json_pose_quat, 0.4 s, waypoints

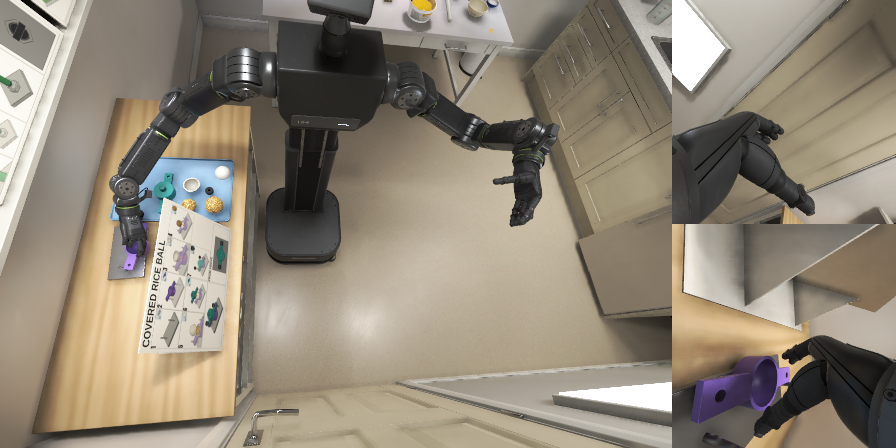R 366 -605 70, 31 -44 -84, 82 58 0, 81, tips 12 -9 104, 20 85 106, 5 87 105, -8 34 56, -18 33 50. L 449 368 603, 48 -88 -2, -86 -47 20, 81, tips 13 10 103, 18 -89 104, 3 -89 105, -11 -90 102, -24 -88 86. Base. Camera 730 -113 1161, -37 16 -92, 5 99 15
{"right": {"position": [0.366, -0.605, 0.070], "rotation": [0.252, 0.441, 0.852, -0.131], "gripper": 0.081, "thumb": [0.012, -0.009, 0.104], "index": [0.020, 0.085, 0.106], "middle": [0.005, 0.087, 0.105], "ring": [-0.008, 0.034, 0.056], "little": [-0.018, 0.033, 0.050]}, "left": {"position": [0.449, 0.368, 0.603], "rotation": [0.415, 0.648, -0.304, 0.562], "gripper": 0.081, "thumb": [0.013, 0.010, 0.103], "index": [0.018, -0.089, 0.104], "middle": [0.003, -0.089, 0.105], "ring": [-0.011, -0.090, 0.102], "little": [-0.024, -0.088, 0.086]}, "base": [0.000, 0.000, 0.000]}

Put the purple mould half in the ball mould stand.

{"right": {"position": [0.367, -0.605, 0.041], "gripper": 0.080, "index": [0.020, 0.087, 0.105], "little": [-0.017, 0.033, 0.050]}, "left": {"rotation": [0.415, 0.647, -0.305, 0.562]}, "base": [0.000, 0.000, -0.001]}
